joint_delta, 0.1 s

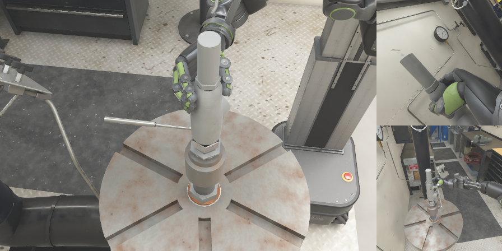R joints 158 -1 -59 105 -58 56 150, 518 -450 385, 89 44 -10, 44 -90 0, 42, tips 16 21 113, 25 79 114, 6 79 114, -11 81 112, -28 80 98. Torso joints 793. Camera 911 -417 868, -56 -9 -83, -14 99 -2

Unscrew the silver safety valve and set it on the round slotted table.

R480634491347356648552485t502516497i500495500m500494499r500498500l500502500
